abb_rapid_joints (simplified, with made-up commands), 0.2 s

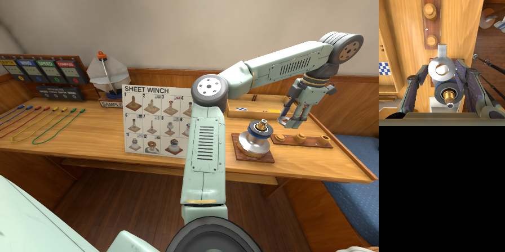R joints -26 112 78 78 70 104 13, 757 -156 1019, 1 -1 -100, -94 -34 0, 60. Torso joints 603. Base. Camera 232 35 1338, 67 31 -67, 42 -91 0
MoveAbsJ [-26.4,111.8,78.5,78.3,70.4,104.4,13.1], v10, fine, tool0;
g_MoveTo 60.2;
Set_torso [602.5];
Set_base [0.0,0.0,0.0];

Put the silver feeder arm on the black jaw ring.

MoveAbsJ [-33.9,113.2,74.3,84.2,67.1,106.6,12.9], v300, fine, tool0;
g_MoveTo 54.2;
Set_base [0.0,0.2,0.0];
